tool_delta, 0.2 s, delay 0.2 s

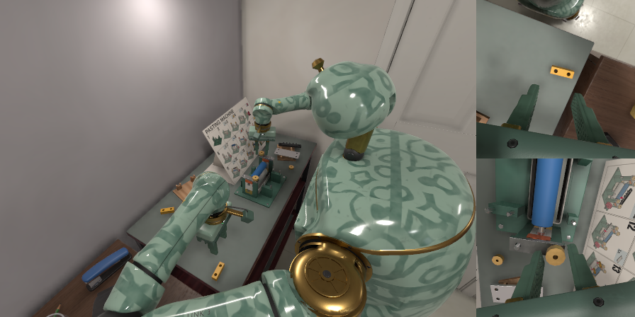R 88 589 815, 0 100 0, -99 0 12, 32. L -73 562 350, 0 100 0, -40 0 -92, 44. Base. Camera 1514, -2 61 79, 100 3 0

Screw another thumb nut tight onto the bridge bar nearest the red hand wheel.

R499501499500500428500 L500500500 B500500500
